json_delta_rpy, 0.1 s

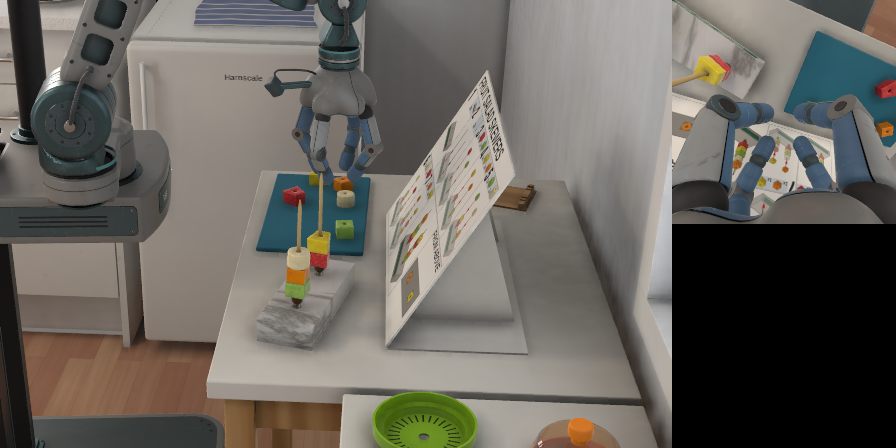R 446 -154 158, 0 0 -100, 53 85 0, 39, tips 0 -29 157, 28 0 157, 0 29 157, -28 0 157. Base. Camera 337 -1705 810, 6 90 -43, 100 -6 2

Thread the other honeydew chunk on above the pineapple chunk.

{"arm": {"position": {"x": 5.4, "y": 16.7, "z": -17.5}, "rotation": {"roll": 0.1, "pitch": -0.1, "yaw": 7.6}}}
